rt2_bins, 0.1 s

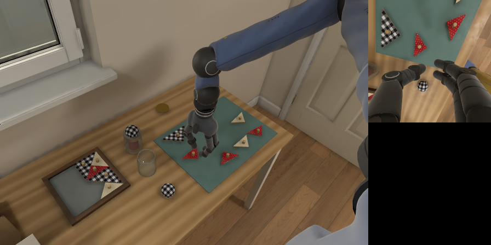R 475 -503 896, -1 0 -100, -99 12 1, 18, tips 0 -21 177, 15 20 178, -15 20 179. Camera 266 100 1691, 29 -63 -72, -88 -47 6

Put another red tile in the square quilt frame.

0 116 115 120 128 128 126 226 128 128 128 128 128 128 128 128 128
